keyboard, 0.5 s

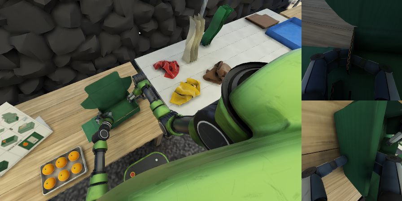R -141 833 464, -51 79 -34, -61 -61 -51, 18, tips 0 -19 126, 12 17 126, -12 16 126. L -350 836 357, -55 55 63, 77 3 63, 0, tips 0 4 126, 12 -9 131, -12 -9 130. Base. Head -29 60. Camera 1669, 0 87 49, 100 0 0

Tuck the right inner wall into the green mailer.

R> d3 f8 w3 k1 x18 thumb 0 5 -2 index 0 -11 -2 middle 0 -11 -1
